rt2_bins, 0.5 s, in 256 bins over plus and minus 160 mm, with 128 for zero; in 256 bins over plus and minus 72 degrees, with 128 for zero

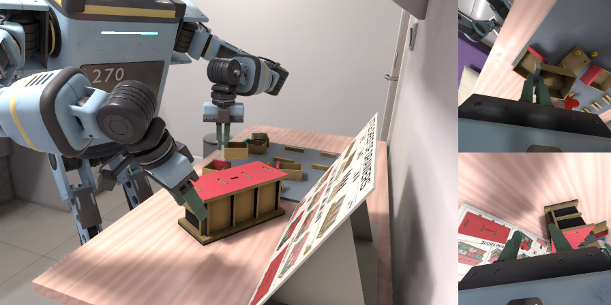R 600 -175 126, 7 49 -87, -99 14 0, 57. L 355 153 106, 0 0 -100, 70 71 0, 7. Base. Camera 1037 -539 426, -65 68 -33, 72 70 3

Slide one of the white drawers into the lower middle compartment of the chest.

0 128 128 128 128 128 128 123 143 64 120 128 128 63 244 128 128 128
